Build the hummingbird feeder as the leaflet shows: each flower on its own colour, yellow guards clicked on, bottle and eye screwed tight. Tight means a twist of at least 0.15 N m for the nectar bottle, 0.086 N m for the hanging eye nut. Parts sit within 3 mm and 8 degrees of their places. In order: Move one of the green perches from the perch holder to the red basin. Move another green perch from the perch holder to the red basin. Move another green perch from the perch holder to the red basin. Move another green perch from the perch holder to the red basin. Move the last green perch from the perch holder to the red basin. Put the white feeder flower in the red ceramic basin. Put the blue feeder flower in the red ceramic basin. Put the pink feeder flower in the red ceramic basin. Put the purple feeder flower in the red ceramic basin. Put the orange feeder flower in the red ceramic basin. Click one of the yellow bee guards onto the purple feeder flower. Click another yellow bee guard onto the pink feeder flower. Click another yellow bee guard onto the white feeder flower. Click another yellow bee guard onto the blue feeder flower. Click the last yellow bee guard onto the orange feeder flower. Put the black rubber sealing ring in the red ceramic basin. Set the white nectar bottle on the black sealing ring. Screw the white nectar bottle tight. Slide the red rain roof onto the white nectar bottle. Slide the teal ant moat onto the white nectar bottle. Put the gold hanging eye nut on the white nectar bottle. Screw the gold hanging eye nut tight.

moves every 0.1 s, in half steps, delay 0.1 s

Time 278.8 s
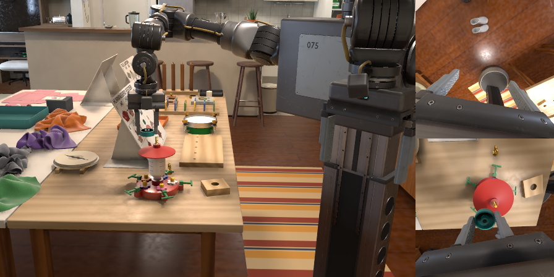C518 R455598558500600500598500518043e465515617 L561561396500600500431500572110e623487402

R519502514
R526502522
R529504527
R526508522
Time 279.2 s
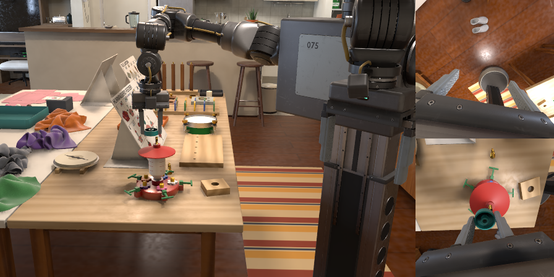C518 R459598561500600500598500518043e467517621 L561561396500600500431500572110e623487402

R518510515
R508510507
R504508503
R503510501
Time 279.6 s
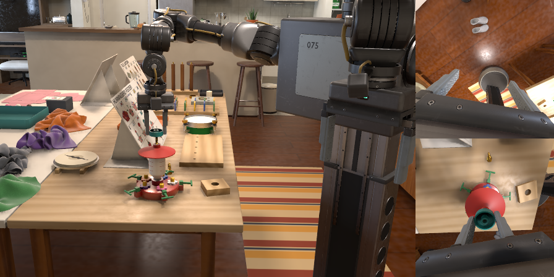C518 R461600563500600500598500517043e468519623 L561561396500600500431500572110e623487402

R504510503
R504508503
hold
hold
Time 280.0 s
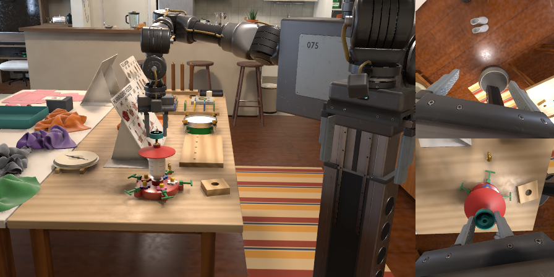C518 R461602563500600500598500518043e467519623 L561561396500600500431500572110e623487402

R501500502
hold
R501504502
R501512502
R503518501
R503520501
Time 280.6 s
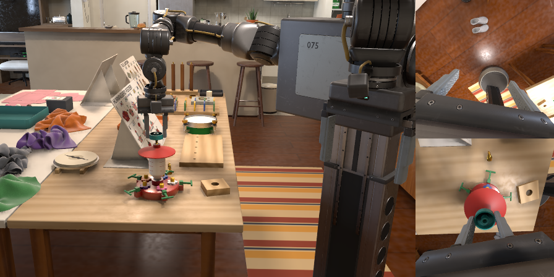C518 R461603563500600500598500518043e467520622 L561561396500600500431500572110e623487402

R504520503
R502518503
R502514503500500500514
R501506502500500500509
